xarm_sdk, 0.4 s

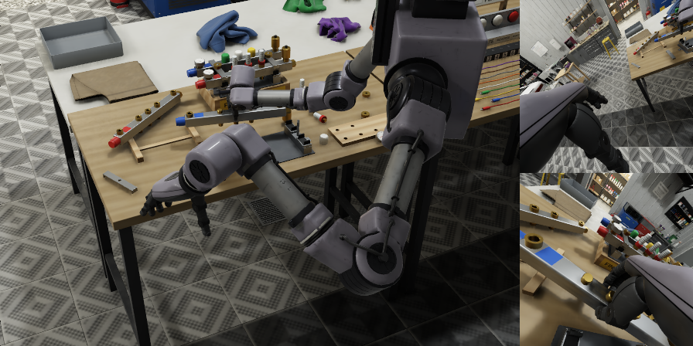R 516 -527 100, 0 -2 -100, 29 -96 2, 28, tips 15 26 124, 22 69 125, 5 69 125, -12 43 55, -28 40 51. L 480 400 458, 0 0 -100, -82 57 0, 96, tips 15 12 123, 26 -105 124, 5 -106 125, -16 -106 122, -40 -102 103. Base. Camera 228 1372 1335, 8 -79 -61, -99 -10 -1
right.set_servo_cartesian([516.3, -526.7, 100.5, 178.8, 0.3, 16.6])
right.set_gripper_position(247)
right.move_thumb(14.8, 25.9, 123.7)
right.move_index(22.5, 69.0, 124.9)
right.move_middle(5.0, 68.7, 124.7)
right.move_ring(-11.8, 42.9, 55.3)
right.move_little(-27.7, 39.9, 50.5)
left.set_servo_cartesian([479.9, 400.3, 458.2, -180.0, -0.2, -125.0])
left.set_gripper_position(850)
left.move_thumb(15.0, 12.0, 123.1)
left.move_index(25.9, -105.4, 124.4)
left.move_middle(5.0, -106.2, 125.3)
left.move_ring(-16.1, -106.3, 121.7)
left.move_little(-39.7, -102.0, 103.2)
base.move(0.0, 0.0, 0.0)

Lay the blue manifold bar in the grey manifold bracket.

right.set_servo_cartesian([473.3, -520.2, 111.4, 183.6, -0.1, 22.8])
right.set_gripper_position(117)
right.move_thumb(18.1, 56.3, 112.1)
right.move_index(21.5, 52.1, 119.9)
right.move_middle(5.0, 52.7, 118.3)
right.move_ring(-11.6, 42.5, 55.6)
right.move_little(-27.5, 40.0, 50.5)
left.set_servo_cartesian([480.1, 399.9, 458.1, -180.0, -0.2, -125.0])
left.move_thumb(15.0, 11.9, 123.1)
base.move(0.0, 0.2, 0.0)
